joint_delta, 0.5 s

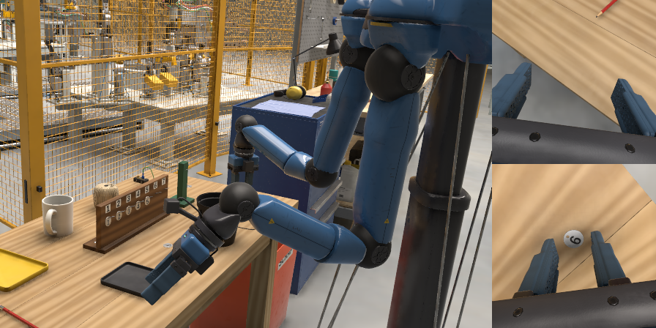R joints 39 6 104 0 -110 -160, 381 -461 28, 0 0 -100, -86 -52 0, 40. L joints 23 -6 123 0 -73 160, 500 394 123, 65 28 -71, 15 -96 -24, 94. Torso joints 708. Base. Camera 321 1268 635, 3 -96 -29, -100 -5 8

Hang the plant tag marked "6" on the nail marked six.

R500499485499516500496 B500500500
